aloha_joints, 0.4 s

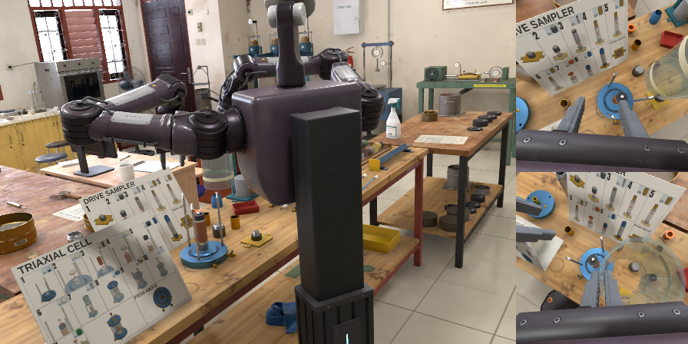R joints 112 18 -93 95 -63 12 -68, 502 96 405, 21 42 -88, 89 -45 0, 7. L joints 117 69 -96 134 -84 -8 -26, 457 247 375, 50 0 -87, 0 -100 0, 50. Torso joints 812. Base. Camera -1018 525 759, 89 -35 -28, -38 -92 -8
[2.036, 1.210, -1.684, 2.339, -1.461, -0.135, -0.448, 0.45, 1.948, 0.306, -1.628, 1.667, -1.108, 0.207, -1.190, 0.07, 0.812, 0.000, 0.000, 0.000]

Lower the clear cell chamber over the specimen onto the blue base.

[2.036, 1.208, -1.684, 2.340, -1.461, -0.135, -0.446, 0.45, 1.966, 0.160, -1.598, 1.598, -1.075, 0.318, -1.354, 0.00, 0.812, 0.000, 0.000, 0.000]
